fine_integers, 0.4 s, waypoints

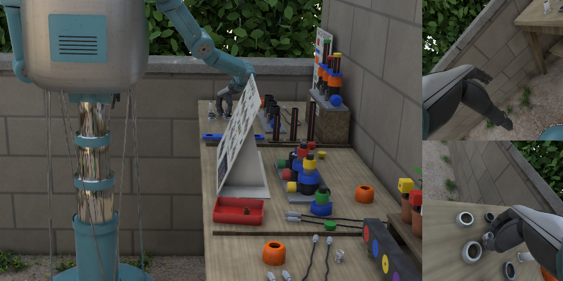R 415 -480 22, 0 0 -100, 75 66 0, 21, tips 15 30 125, 21 65 125, 4 66 125. L 282 -35 94, 0 0 -100, -100 0 0, 96, tips 15 12 123, 21 -106 124, 4 -106 125. Base. Camera -1971 -397 670, 95 -1 -31, 0 -100 2
41464,-47954,2214,-12931,-28598,2,2068,1513,2982,12469,2086,6542,12526,394,6560,12498,28171,-3510,9424,22215,-22213,9,9600,1515,1193,12311,2122,-10562,12426,410,-10615,12531,0,0,0

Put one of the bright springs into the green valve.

41459,-47937,2220,-12850,-28640,11,1017,1508,3382,12435,2088,6135,12499,395,5874,12502,28191,-3507,9436,22216,-22213,7,9600,1515,1192,12312,2122,-10561,12426,410,-10614,12531,24,48,-2
